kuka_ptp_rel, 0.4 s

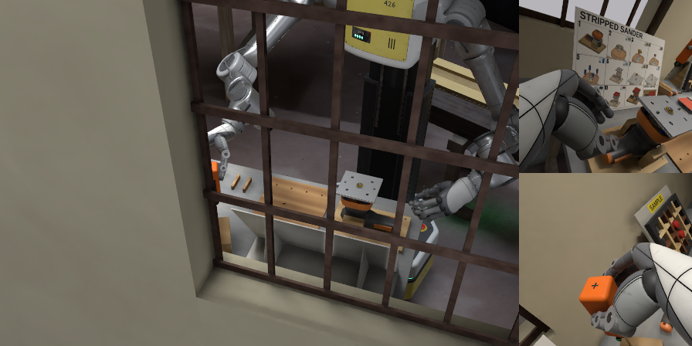R joints 48 27 -45 90 -2 -69 133, 831 -104 276, 67 51 -53, 60 -80 -1, 36, tips 14 23 134, 25 74 135, 6 75 135, -11 76 131. L joints -8 31 19 122 77 -69 28, 495 344 147, 7 -82 -57, -100 -8 0, 27, tips 15 -29 134, 24 -72 136, 6 -72 135, -11 -73 131. Torso joints 812. Base. Camera 1701 729 1358, -59 -45 -67, -58 81 -4

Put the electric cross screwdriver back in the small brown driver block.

R: PTP_REL {A1 -0.28, A2 -0.30, A3 -0.05, A4 -0.65, A5 -0.20, A6 0.52, A7 -0.01}
R: GRIP(21.1)
R: SET_thumb({thumb_x 1.9, thumb_y 0.4, thumb_z -0.8})
L: PTP_REL {A1 0.05, A2 0.00, A3 -0.03, A4 -0.08, A5 0.00, A6 0.00, A7 -0.02}
L: GRIP(26.8)
